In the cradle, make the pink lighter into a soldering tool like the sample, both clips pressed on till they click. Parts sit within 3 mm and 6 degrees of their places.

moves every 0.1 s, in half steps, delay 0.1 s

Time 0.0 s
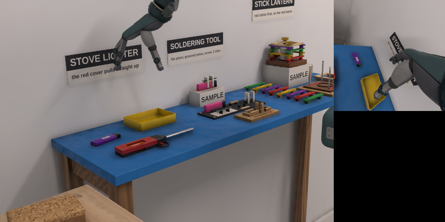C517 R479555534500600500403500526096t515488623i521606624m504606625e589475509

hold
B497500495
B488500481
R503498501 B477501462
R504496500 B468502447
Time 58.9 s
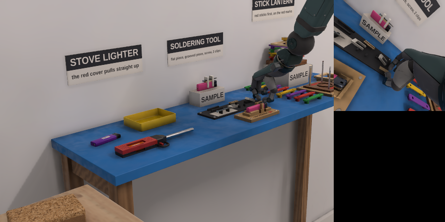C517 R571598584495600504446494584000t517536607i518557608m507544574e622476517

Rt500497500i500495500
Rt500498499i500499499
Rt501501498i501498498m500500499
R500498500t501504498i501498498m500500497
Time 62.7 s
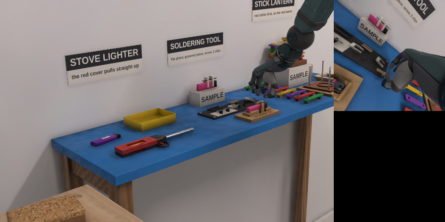C517 R571594584495600503447495584009t517530606i517565608m506544574e623475515

R500512500
R500516500
R500518500501502502500
R500512500
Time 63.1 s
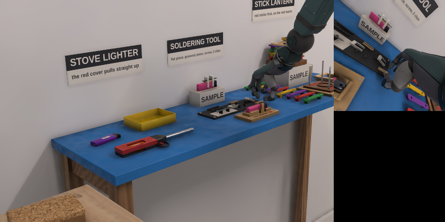C517 R571597584494600503447495585009t517530606i517565608m506544574e622476517

R500506500
hold
hold
Rt500504501i501495500
hold
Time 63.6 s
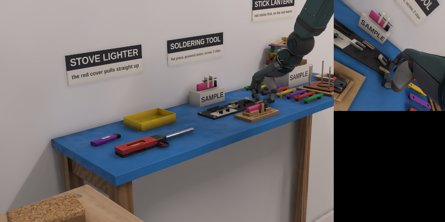C517 R571598584494600503447494585008t517531606i518564608m506544574e621476517

Ri501494499
Rt500502500i500494499
Ri500495500
Rt500498500i500495500
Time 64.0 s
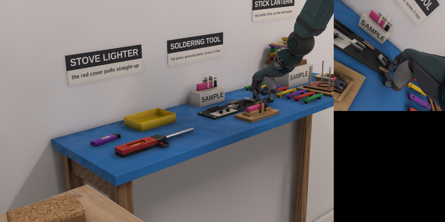C517 R571598584494600503447494585000t517535606i519556608m506544574e621476517

Rt500496500i500495500
Rt501500500i500499499
Rt500503499i500498498m500500498
Rm500500497
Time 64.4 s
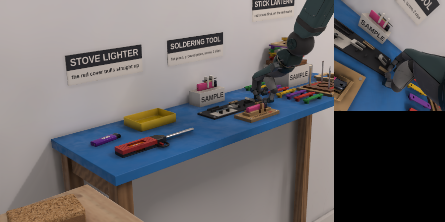C517 R571598584494600503447494585000t518534606i519553607m506544573e621476517

R500498500t500503499m500500497
R500494500m500500497
R500480500m500500497
R500462500m500500497
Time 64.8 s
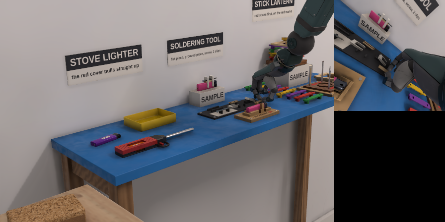C517 R571596584494600503447494585000t518535606i519554607m506544569e622475516

R498452485497500499500
R490456459494498502500
R484468434492496503500m500500498
R479484419492494503500
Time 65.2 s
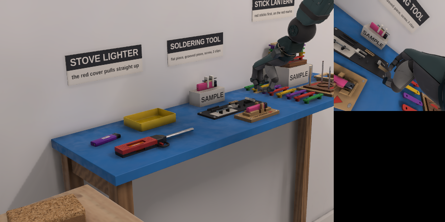C517 R569587576493600500446497584000t518535606i519554607m507544567e626470507

R477498412490494504500
R478504417489494502500
R483506433491494501500
R488510458
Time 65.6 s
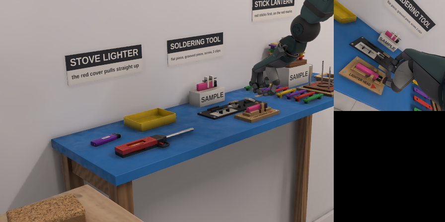C517 R566588559492599493443501582000t518535606i519554607m507544566e628468500

R492512479
R495508492498500501500
R498504497
hold
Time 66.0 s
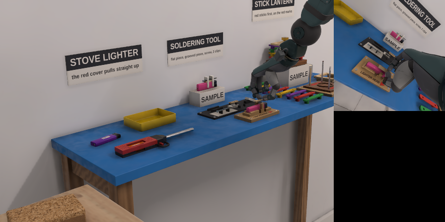C517 R565589556491599492442502582000t518535606i519554607m507544566e627468500

hold
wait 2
R501500502502498499500
R501500502501496497500
R500500500501496497500
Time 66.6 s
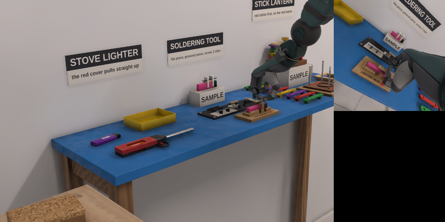C517 R565589556492599492441502581000t518535606i519554607m507544566e627468500

R500502500502494496500
R501504502502494496500
R501506502502496499500
R500506500502498499500
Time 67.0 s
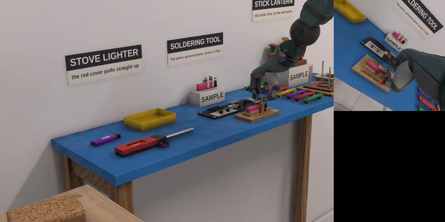C517 R565590556495600493438502579000t518535606i519554607m507544566e626468501

R500506500
hold
hold
hold
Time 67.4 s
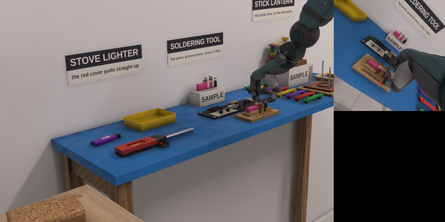C517 R565591556495600494438502578000t518535606i519554607m507544566e626469501

Ri500498499
Rt500501500i500499500
Rt500499500i500501500
Rt500496500i500503500
Rt500494500i499506500
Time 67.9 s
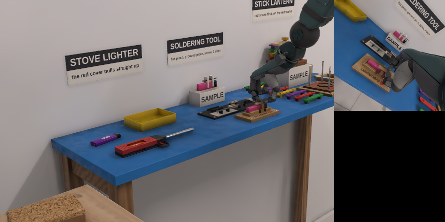C517 R565591556495600494438502578001t518533606i519555607m507544566e626469501

Rt500497500i499508500m500499503
Rm500500506
Rm500500506
Rm500501505
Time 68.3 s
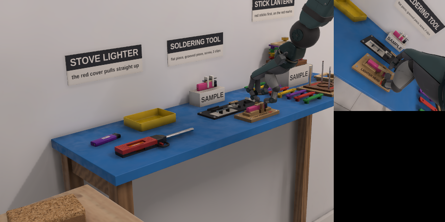C517 R565591556495600494438502578008t518530606i518563607m507543571e626469501

R500494500m500500502
R499488503m500500502
R491482515501502502500
R479480535502502503500
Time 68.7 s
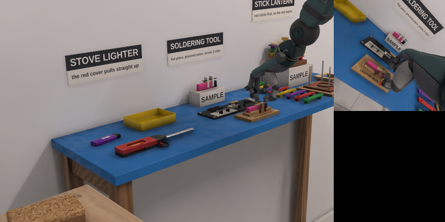C517 R564589558494600494438501579008t518530606i518563607m507543574e627468500

R466488558505504504500
R453498575505504504500
R452510581505504504500
R458516572505504504500
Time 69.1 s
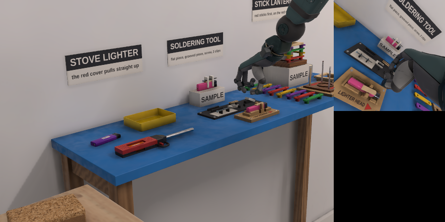C517 R554588572492600497440497580008t518530606i518563607m507543574e620473508

R472518549505502504500
R486518526
R496512512
R499506506
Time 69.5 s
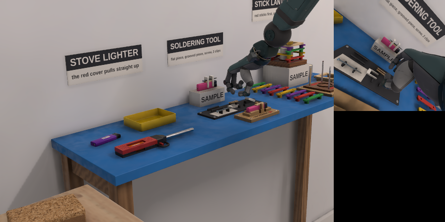C517 R550591580490600499441495581008t518530606i518563607m507543574e616477514

hold
hold
R500506500
R500514500
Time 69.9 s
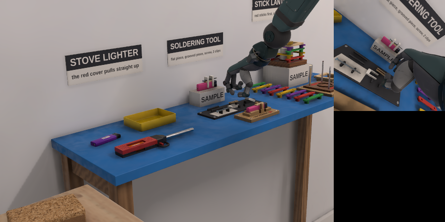C517 R550592580490599499441495581008t518530606i518563607m507543574e615477514

R500518500
R499520498
R500514500
R500506500
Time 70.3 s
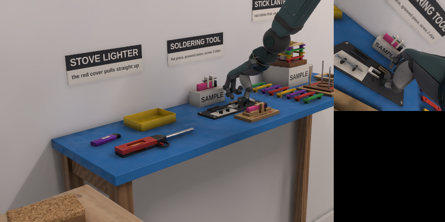C517 R550596580490599499441495581008t518530606i518563607m507543574e614479516

hold
hold
Rt500505500i500495500
hold
Ri501495500
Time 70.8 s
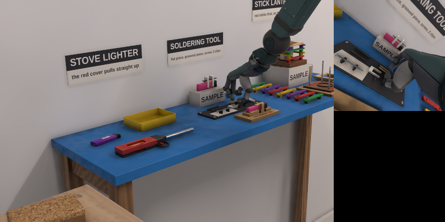C517 R550596580490599499441495581003t518534606i518559608m507543574e614479516

Ri501495500
Rt500501500i501495500
Rt500497500i500495500
Rt500498500i500499500
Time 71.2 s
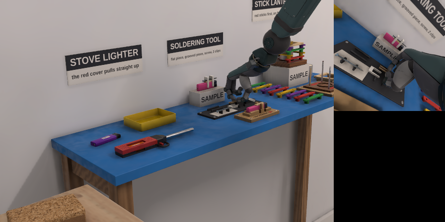C517 R550596580490599499441495581000t518534606i519555608m507543574e614479516

Rt500502499i500499499m500500498
R500498500t500504499i500498498m500500497
R500494500m500500497
R502482499m500500497
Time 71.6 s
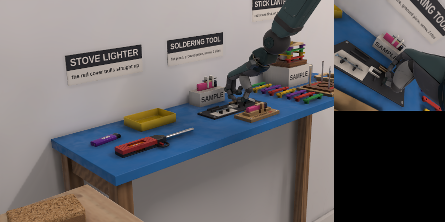C517 R550595580490599499441495581000t518535606i519554608m507543572e614479516

R502464499m500500497
R509460485499500498500m500500497
R525468458494500499500m500500497
R537480439494502499500
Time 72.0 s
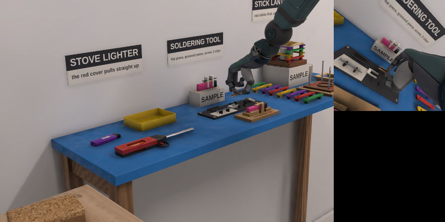C517 R552588575491600498441496581000t518535607i519554608m507544568e619474510

R543490430493502500500
R541500431493502500500
R539504435492502498500
R530506447
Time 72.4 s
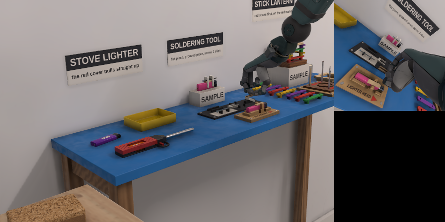C517 R562587561491599493443500582000t518535607i519554608m507544567e626469501

R519508467
R508510486
R501508494499500498500
hold
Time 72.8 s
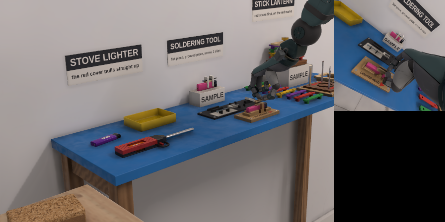C517 R565589556491599492442501582000t518535607i519554608m507543567e627468500

hold
hold
R500502500500500500500
R500504500
R500504500
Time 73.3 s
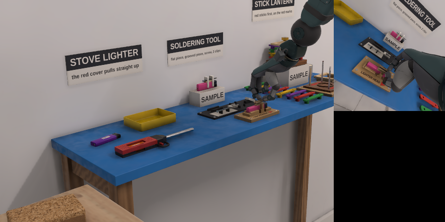C517 R565590556491599492442502582000t518535607i519554608m507543567e627468500

R500506500
hold
R500502500
hold
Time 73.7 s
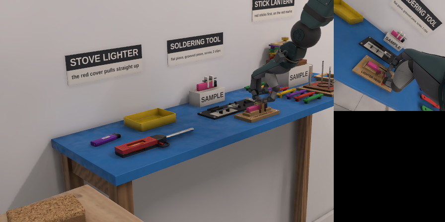C517 R565591556491599492442502582000t518535607i519554608m507543567e626468501

hold
Rt500502499i500499500
Rt500499500i500499500
Rt500498500i500502500
Rt500495501i499505500
Rt500497500i499508500m500500502
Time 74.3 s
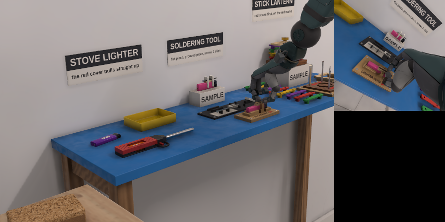C517 R565591556491599492442502582001t518533607i519555608m507543567e626468501

Rt500499500m500500504
Rm500500505
Rm499500505
R500498500
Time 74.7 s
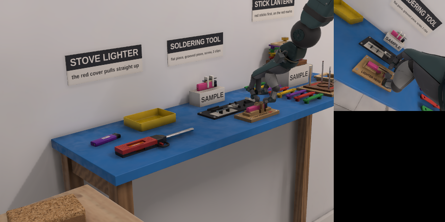C517 R565591556491599492442502582006t518532607i518562608m507543571e626468501

R498492501
R489486502
R472482504502498503500
R447486506504496507500
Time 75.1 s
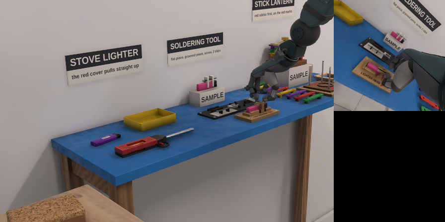C517 R563588556491599492442501581006t518532607i518563608m506543573e627468500

R423496509504494510500
R410504512504494510500
R412512511502494511500
R432516505501496509500
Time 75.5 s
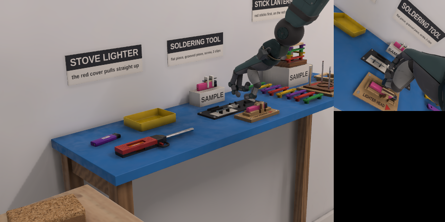C517 R546588559485599494438496579006t518532607i518563608m506543573e617472504

R458518501
R479514501
R491508501
R497504499501500502500
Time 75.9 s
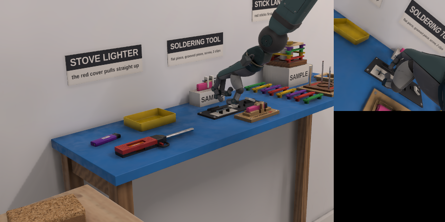C517 R538591559482598493438494578006t518532607i518563608m506543574e613475507

hold
hold
R500500500
hold
R500496500t500497500i500502500
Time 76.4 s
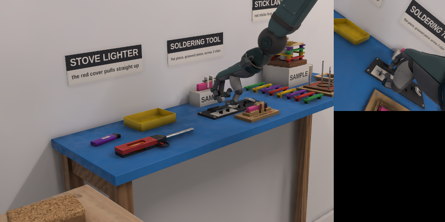C517 R538592559481598494437493578006t518532607i518563608m506543574e613475507

R500488500
R510482496m500500501
R529478489502500499500
R552480481502500496500
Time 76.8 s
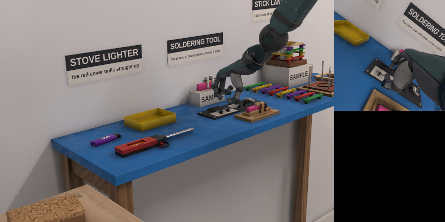C517 R540588558481598494437493578010t518529607i518564608m506543574e616473504

R575492473504500495500
R581504470504500495500
R573514473502500496500
R550520482501500494500
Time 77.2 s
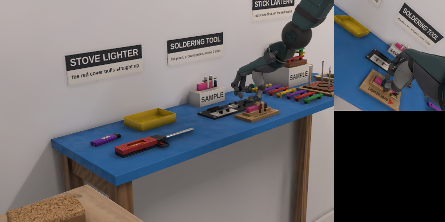C517 R556588552484599497437492578010t518529607i518565608m506543574e625468499

R525524494
R507520500
R501510502
R500504500
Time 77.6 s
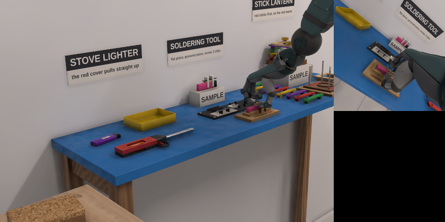C517 R560592552486599497437493578010t518529607i518565608m506543574e624469500

hold
hold
hold
Rt500505500i500495500
hold
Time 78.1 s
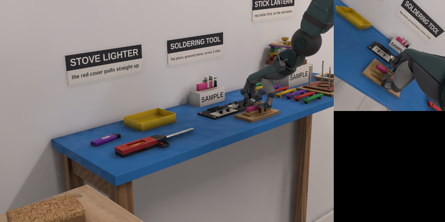C517 R560592551486599497437493578009t518530607i518564608m506543574e624469501

hold
Rt500502500
Rt500499499i500499499
Rt500500498i500496498m500500498
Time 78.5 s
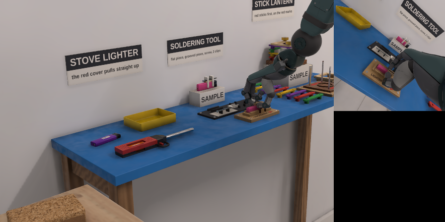C517 R559592551486599497437493578003t518534607i518560608m506543574e624469501

Rt500501500i500499500m500501500
Rt500501500i500499500m500501500
Rt500501501i500501501
Rm500500501
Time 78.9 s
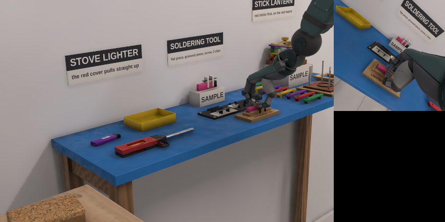C517 R559592551486599497437493578002t518534606i518559608m506544574e624469501

hold
hold
Rt500497500i499503500
hold
hold
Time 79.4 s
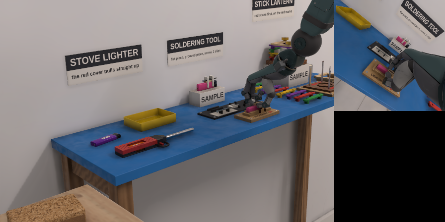C517 R559592551486599497437493578004t517533607i518561608m506544574e624469501

hold
R500496500
R500492500
R495484503
